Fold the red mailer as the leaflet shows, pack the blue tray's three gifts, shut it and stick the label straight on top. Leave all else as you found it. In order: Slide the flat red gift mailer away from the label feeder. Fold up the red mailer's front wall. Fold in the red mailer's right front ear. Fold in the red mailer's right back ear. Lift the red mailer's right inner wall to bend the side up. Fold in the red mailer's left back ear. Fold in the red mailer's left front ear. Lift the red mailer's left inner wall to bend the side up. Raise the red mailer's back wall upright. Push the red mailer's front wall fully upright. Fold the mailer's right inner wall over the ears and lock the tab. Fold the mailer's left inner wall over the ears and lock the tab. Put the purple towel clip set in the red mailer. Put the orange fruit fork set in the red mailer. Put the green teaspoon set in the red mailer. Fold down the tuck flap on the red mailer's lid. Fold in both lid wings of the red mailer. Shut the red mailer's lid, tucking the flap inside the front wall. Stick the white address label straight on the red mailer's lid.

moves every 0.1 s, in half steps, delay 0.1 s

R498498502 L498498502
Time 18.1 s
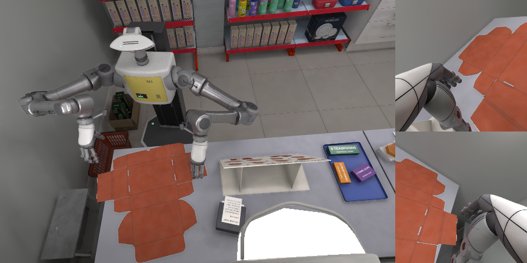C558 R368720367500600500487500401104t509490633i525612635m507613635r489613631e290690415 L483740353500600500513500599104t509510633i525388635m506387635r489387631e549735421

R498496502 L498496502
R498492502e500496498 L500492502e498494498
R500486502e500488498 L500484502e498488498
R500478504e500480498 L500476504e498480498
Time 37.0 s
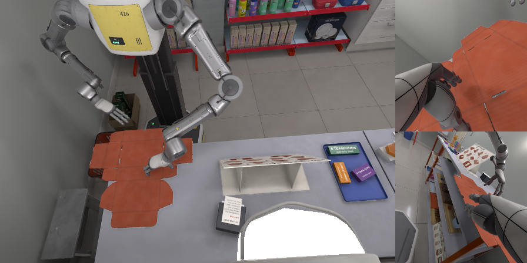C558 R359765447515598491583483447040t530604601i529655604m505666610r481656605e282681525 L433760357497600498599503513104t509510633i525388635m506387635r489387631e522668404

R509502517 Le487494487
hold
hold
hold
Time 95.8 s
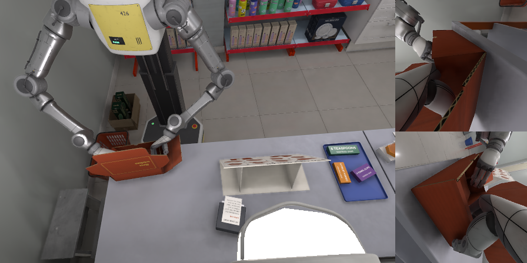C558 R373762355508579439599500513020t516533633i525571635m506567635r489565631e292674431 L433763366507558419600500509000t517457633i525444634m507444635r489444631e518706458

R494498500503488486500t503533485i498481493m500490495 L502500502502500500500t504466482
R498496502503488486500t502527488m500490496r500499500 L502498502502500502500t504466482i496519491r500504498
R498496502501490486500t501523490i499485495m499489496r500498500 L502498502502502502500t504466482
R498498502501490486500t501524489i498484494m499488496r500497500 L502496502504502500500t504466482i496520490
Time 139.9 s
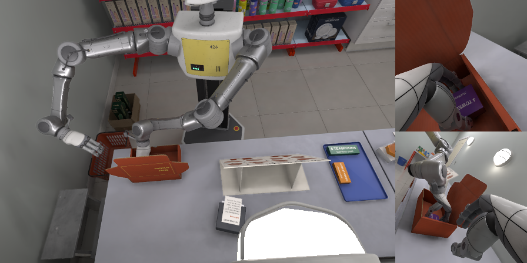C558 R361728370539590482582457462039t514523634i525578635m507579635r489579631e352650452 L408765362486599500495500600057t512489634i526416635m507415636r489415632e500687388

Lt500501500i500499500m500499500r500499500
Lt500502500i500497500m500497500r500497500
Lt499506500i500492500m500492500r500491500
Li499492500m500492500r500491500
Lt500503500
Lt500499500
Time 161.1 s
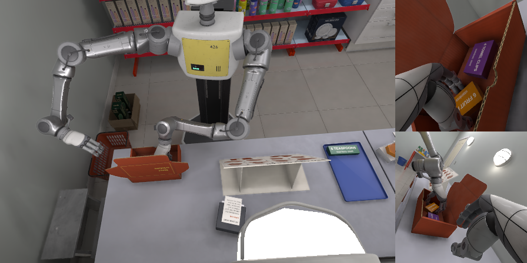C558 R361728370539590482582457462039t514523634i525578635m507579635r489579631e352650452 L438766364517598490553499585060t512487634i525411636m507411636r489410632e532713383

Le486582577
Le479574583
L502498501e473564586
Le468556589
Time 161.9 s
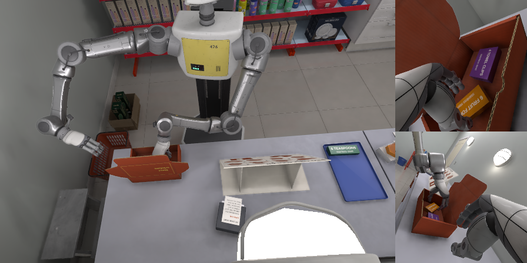C558 R361728370539590482582457462039t514523634i525578635m507579635r489579631e352650452 L438756365517598489553500585061t512488634i525411636m507411636r489410632e527735406

L519386511494496504500e511422415
L534390517489490510500e526426422
L545394517485488513500e533424425
L549396513487490514500e537416426
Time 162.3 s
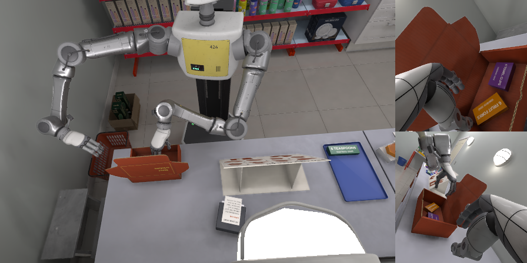C558 R361728370539590482582457462039t514523634i525578635m507579635r489579631e352650452 L443734367512598484549509587061t512488634i525411636m507411636r489410632e530720389

L552396505488492512500e538404429
L555398498488492512500e541402435
L558400493489494510500e541424452
L558402486489496510500e540448467
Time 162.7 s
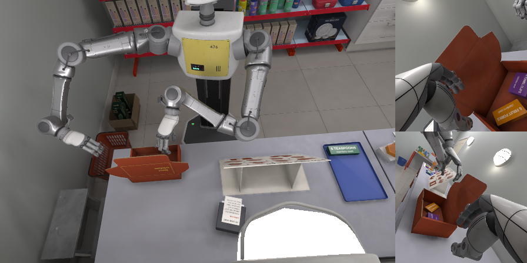C558 R361728370539590482582457462039t514523634i525578635m507579635r489579631e352650452 L453713367504597474542522588061t512488634i525411636m507411636r489410632e539702375

L562406479490498509500e550450471
L567410472492500509500e570422465
L571414468492502508500e593394462
L576420466493504506500e609386471
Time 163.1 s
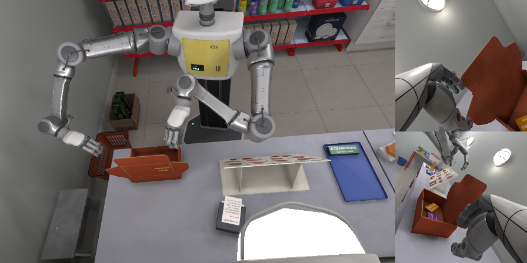C558 R361728370539590482582457462039t514523634i525578635m507579635r489579631e352650452 L465694361497595468540531586061t512488634i525411636m507411636r489410632e551689368

L581426465495504507500e610418489
L585432465496506505500e609452504
L588440464497506503500e607472514
L592444464497506503500e614478524
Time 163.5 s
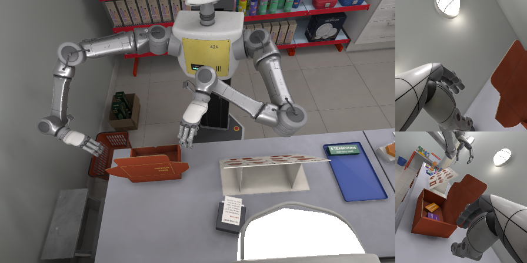C558 R361728370539590482582457462039t514523634i525578635m507579635r489579631e352650452 L482679353492593464542536583061t512488634i525411636m507411636r489410632e573672365

L599452469498508504500e617480536
L603458473499508502500
L606466477501506503500e610502553
L609472480502506501500e611510562
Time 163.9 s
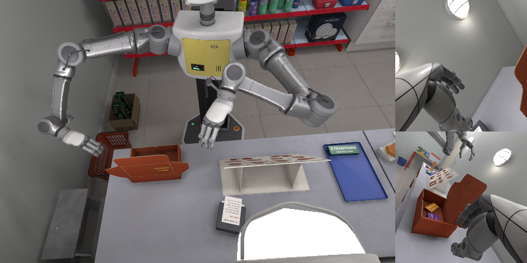C558 R361728370539590482582457462039t514523634i525578635m507579635r489579631e352650452 L502669346488593464546537581061t512488634i525411636m507411636r489410632e598667372

L611480485502506501500e609498574
L611484492502504501500e610488583
L615490498502502501500
L615498502504502500500
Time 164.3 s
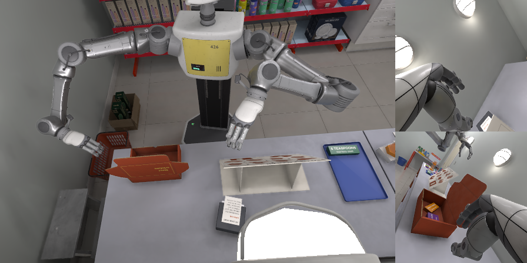C558 R361728370539590482582457462039t514523634i525578635m507579635r489579631e352650452 L525666344486593466549536579061t512488634i525411636m507411636r489410632e622666387

L615498507504502500500
L613506510504500500500
L609510515504498502500
L600512516505498502500e553470617
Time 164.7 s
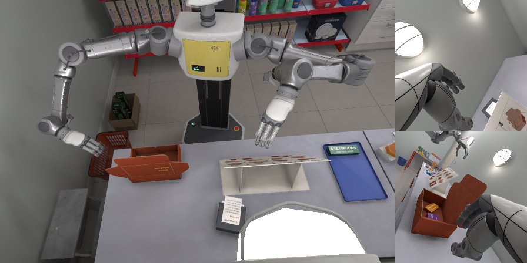C558 R362728370539590482582457462039t514523634i525578635m507579635r489579631e352651452 L548666345486594469550534580061t512488634i525411636m507411636r489410632e643660413

L597516518506498501500e533520584
L602522521506498501500
L607528525508496501500
L610528528508494501500
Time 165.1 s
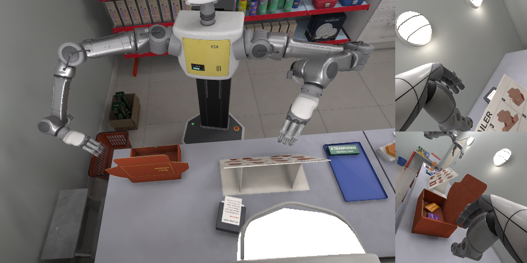C558 R361728370539590482582457462039t514523634i525578635m507579635r489579631e352651452 L569670349484595472549532581061t512488634i525411636m507411636r489410632e652662434

L609532530509494500500
L606536533509492500500
L604538532508492501500
L601542533510492502500
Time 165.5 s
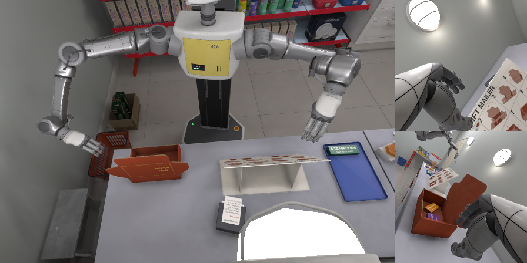C558 R362728370539590482582457462039t514523634i525578635m507579635r489579631e352650452 L591676355484596476544529585061t512488634i525411636m507411636r489410632e654680448

L601544533510492502500
L598548534510490502500
L597552534510488502500
L596556535512488503500
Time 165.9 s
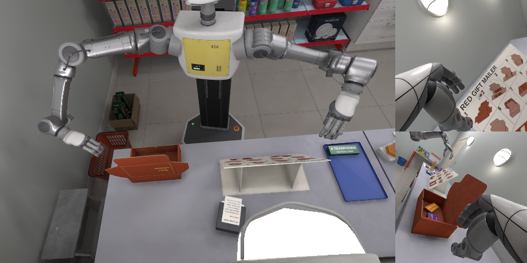C558 R362728370539590482582457462039t514523634i525578635m507579635r489579631e352651452 L611685362483596480539525589061t512488634i525411636m507411636r489410632e652693460

L594560535512488503500
L592562534512488503500
L589564532511488505500
L587568530511486505500
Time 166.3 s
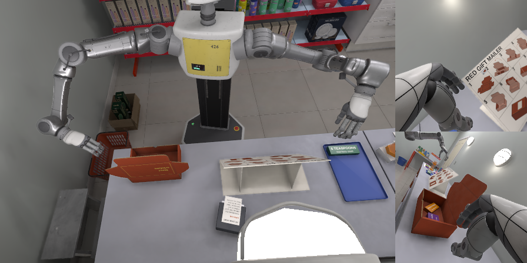C558 R362728370539590482582457462039t514523634i525578635m507579635r489579631e352651452 L631697369481597485531520593061t512488634i525411636m507411636r489410632e649700471

L584572528511486505500
L581576525513486506500
L578578521513484506500
L574582519512484507500
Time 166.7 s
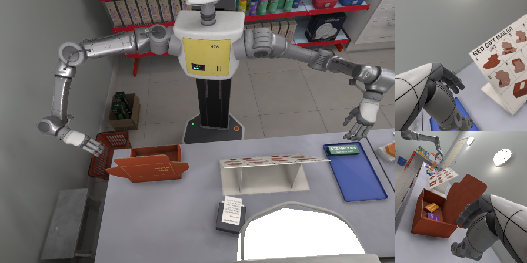C558 R362728370539590482582457462039t514523634i525578635m507579635r489579631e352651451 L648712374478597491520513597061t512488634i525411636m507411636r489410632e647704478

L570586515510484507500
L568590510510484507500
L561592505512482507500
L557594499514482508500
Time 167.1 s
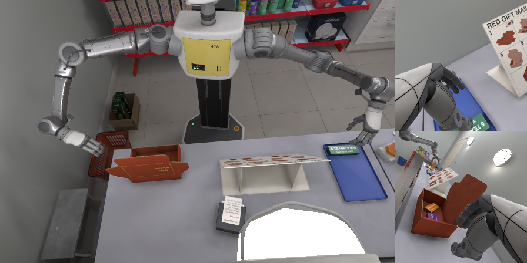C558 R362728370539590482582457462039t514523634i525578635m507579635r489579631e352651451 L663730377472596496508506599061t512488634i525411636m507411636r489410632e645708479

L545582496511486505500
L525546498506492501500
hold
hold
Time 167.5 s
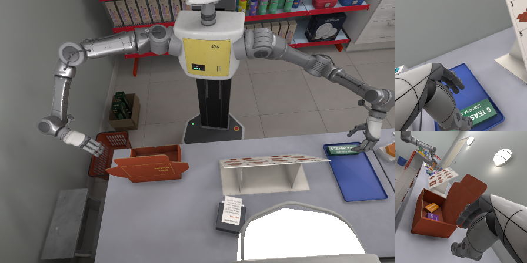C558 R362728370539591482582458462039t514523634i525578635m507579635r489579631e352651451 L671744376469595500500500600061t512488634i525411636m507411636r489410632e644711475

hold
hold
hold
L497498501
L497498501
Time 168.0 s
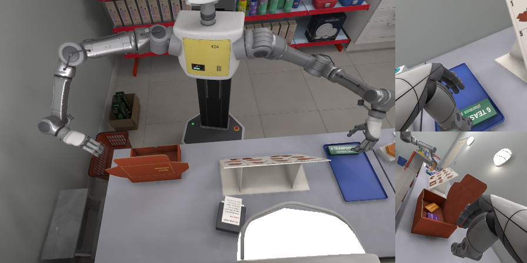C558 R362728370539590482582457462039t514523634i525578635m507579635r489579631e352651451 L670744376469595500500500600061t512488634i525411636m507411636r489410632e644711475

hold
hold
L497536501t500498500i500501500m500501500r500501500
L497570503t500499500
L498580504
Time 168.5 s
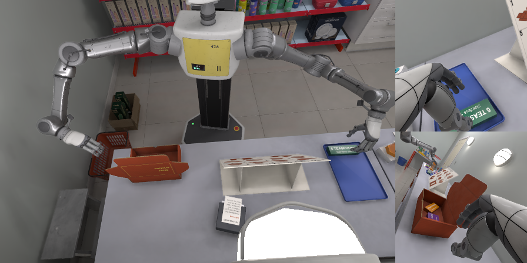C558 R362728370539590482582457462039t514523634i525578635m507579635r489579631e352651451 L670747376469595500500500600061t512488634i525411636m507411636r489410632e643712475

L499566502
L499548502
L500528500
L500514496
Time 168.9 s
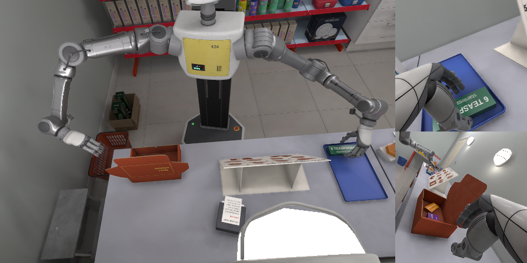C558 R362728370539591482582457462039t514523634i525578635m507579635r489579631e352651451 L670761376469595500500500600059t512487634i525411636m507412636r489411632e640717474

L500506489
L501504487
L500508491
Lt500499500
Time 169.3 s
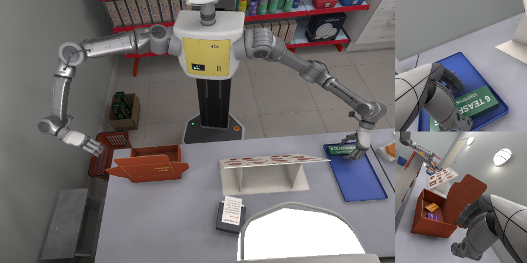C558 R362728370539590482582457462039t514523634i525578635m507579635r489579631e352651452 L670764374469595500500500600060t512488634i525411636m507412636r489411632e639718472

hold
Lt500498500
hold
Lt500499500i500502500m500502500r500502500
L502500501i500505500m500505500r500505500
Lt500499500i500505500m500505500
